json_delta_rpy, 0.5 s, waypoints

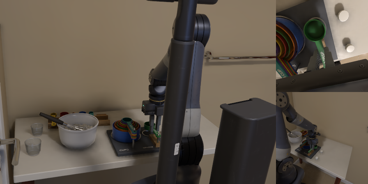R 344 -93 912, -1 0 -100, -23 -97 0, 15. Base. Camera -577 593 1491, 79 -51 -35, -52 -85 7

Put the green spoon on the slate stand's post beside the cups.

{"arm": {"position": {"x": 0.0, "y": 0.0, "z": -12.0}, "rotation": {"roll": -0.2, "pitch": -0.5, "yaw": 0.0}, "grip": 0.08}, "base": {"forward": -0.1, "left": -0.4, "turn_left": 0.0}}
